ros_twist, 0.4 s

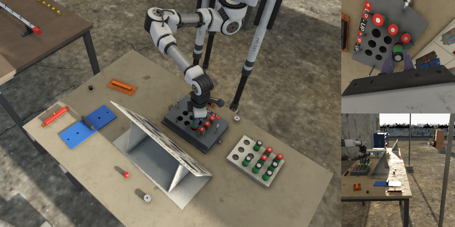R 700 38 909, 0 0 -100, 87 50 0, 25. Base. Camera 1340 180 1839, -54 -22 -81, -42 91 3

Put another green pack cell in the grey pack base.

twist: {linear: {x: 0.001, y: 0.000, z: -0.024}, angular: {x: 0.00, y: 0.00, z: 0.00}}
gripper: {position: 0.000}
cmd_vel: {linear: {x: 0.000, y: 0.000}, angular: {z: 0.000}}
